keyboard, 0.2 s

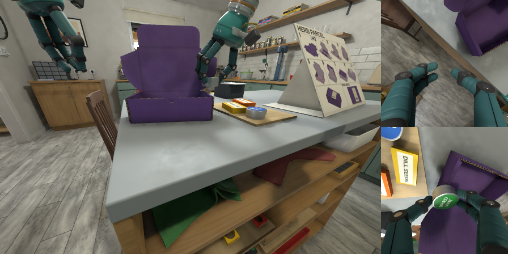R 63 10 400, -32 91 27, -85 -14 -51, 43, tips 0 -30 145, 12 29 146, -12 31 147. L -264 -21 322, 7 97 22, 89 3 -45, 25, tips 0 22 145, 12 -21 146, -12 -20 146. Base. Camera 249, 0 38 92, 100 0 0

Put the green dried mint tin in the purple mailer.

R> a57 r7 w3 x15 L> x1
